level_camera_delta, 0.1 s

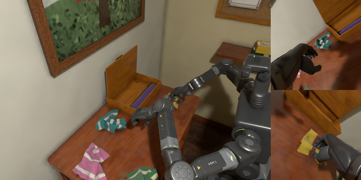R 301 965 1091, -3 100 2, -88 -3 47, 19, tips 15 35 122, 21 68 125, 4 70 125, -13 67 122, -28 69 109. L 34 820 746, -8 100 4, 88 9 -47, 37, tips 15 -21 124, 21 -73 125, 4 -73 125, -13 -73 122, -27 -75 109. Camera 982, 0 62 78, 100 0 0

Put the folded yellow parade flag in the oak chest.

R500500500500500500504t500494501i500500500m500500500r500499500l500498500 L500500500500500500499t500500500i500500500m500500500r500500500l500500500
